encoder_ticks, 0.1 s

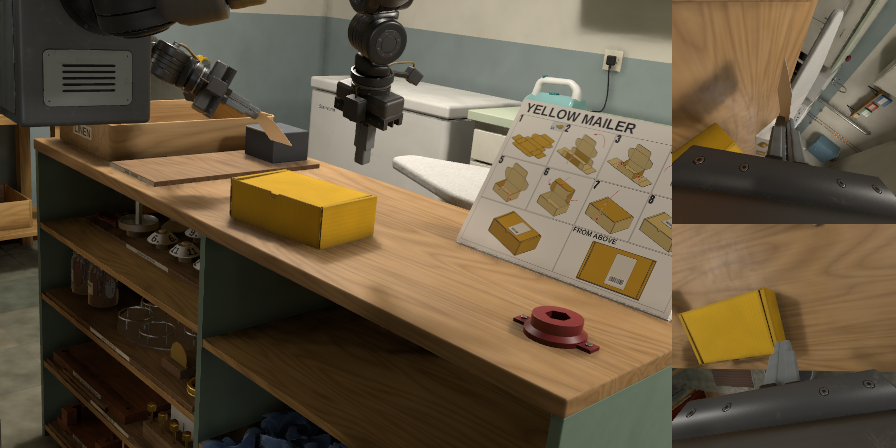R joints 107 32 -113 113 -58 3 -20, 519 -166 172, 14 21 -97, 19 -96 -18, 0. L joints 85 67 -116 119 4 -24 12, 580 292 164, 77 -45 -45, 53 7 84, 0. Torso joints 801. Base. Camera -338 -1216 454, 59 76 -29, 80 -59 8
3270,2409,763,3332,1383,2077,1825,0,3013,2813,724,3404,2096,1780,2185,0,801,0,0,2048

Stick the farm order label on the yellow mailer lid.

3270,2409,763,3331,1383,2077,1825,0,2965,2755,742,3486,2145,1629,2151,1,801,0,0,2048
